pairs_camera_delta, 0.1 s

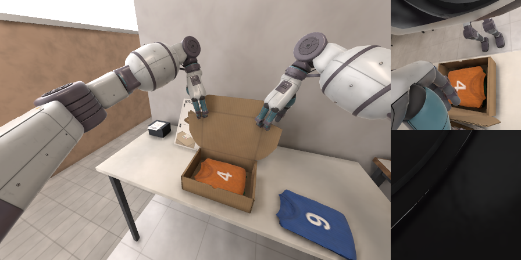R 301 -32 578, 13 66 74, -86 45 -25, 44, tips 21 26 153, 30 90 155, 6 91 155. L 13 -89 682, 13 66 74, -30 -68 67, 44, tips 21 -26 153, 30 -90 154, 6 -90 155. Base. Head 17 29. Camera 549, 0 -87 -49

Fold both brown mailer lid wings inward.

R: position x=+0 y=+26 z=+17 rotation rx=-0.1 ry=-0.4 rz=+0.1 grip=+1 thumb thumb_x=+0 thumb_y=+0 thumb_z=+0 index index_x=+0 index_y=+1 index_z=+0 middle middle_x=+0 middle_y=+0 middle_z=+0 | L: position x=-1 y=+27 z=+16 grip=-1 thumb thumb_x=+0 thumb_y=+0 thumb_z=+0 | base forward=+0 left=+0 turn_left=+0.0
